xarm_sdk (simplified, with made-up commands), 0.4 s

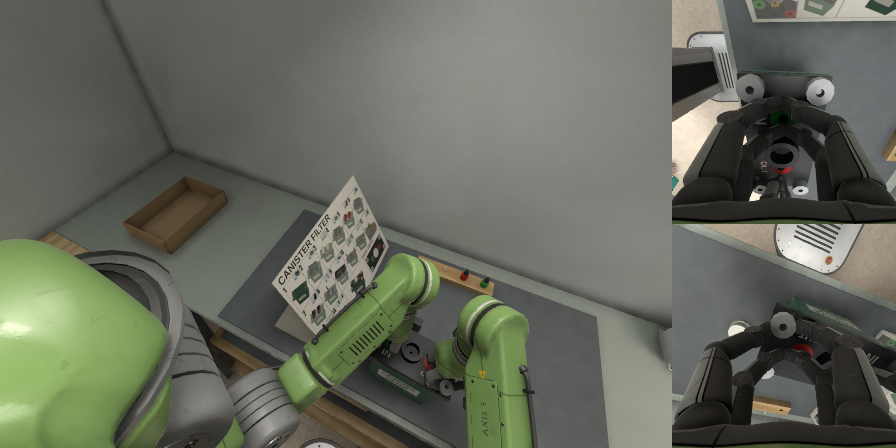R 370 -85 958, 1 1 -100, -35 94 0, 20, tips 17 -18 146, 18 18 146, -18 5 145, -18 -5 145. L 393 48 956, 0 0 -100, 100 -3 0, 0, tips 19 2 145, 18 -7 145, -18 -3 145, -18 6 145. Base. Camera 100 36 1636, 60 31 -74, 46 -89 0
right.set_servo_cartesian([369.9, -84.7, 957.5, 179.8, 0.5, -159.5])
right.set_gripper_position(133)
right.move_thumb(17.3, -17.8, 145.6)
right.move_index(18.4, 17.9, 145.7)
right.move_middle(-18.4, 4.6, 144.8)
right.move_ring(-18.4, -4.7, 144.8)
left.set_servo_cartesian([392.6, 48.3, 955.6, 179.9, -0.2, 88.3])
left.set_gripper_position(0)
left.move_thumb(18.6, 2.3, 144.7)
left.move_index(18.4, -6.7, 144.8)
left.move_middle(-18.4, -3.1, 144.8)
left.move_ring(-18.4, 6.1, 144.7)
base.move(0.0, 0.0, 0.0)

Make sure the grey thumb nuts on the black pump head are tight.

right.set_servo_cartesian([370.8, -85.4, 957.2, 179.9, 0.0, -163.8])
right.set_gripper_position(21)
right.move_thumb(18.5, 10.4, 130.5)
right.move_index(18.4, -21.8, 121.5)
right.move_middle(-18.4, -30.9, 117.9)
right.move_ring(-18.4, 30.8, 117.9)
left.set_servo_cartesian([390.8, 50.0, 945.7, 180.3, -0.1, 88.4])
left.move_thumb(17.9, -23.4, 127.2)
left.move_index(18.4, 30.9, 118.2)
left.move_middle(-18.4, 34.2, 117.2)
left.move_ring(-18.4, -31.2, 118.2)
base.move(0.0, -0.1, 0.0)
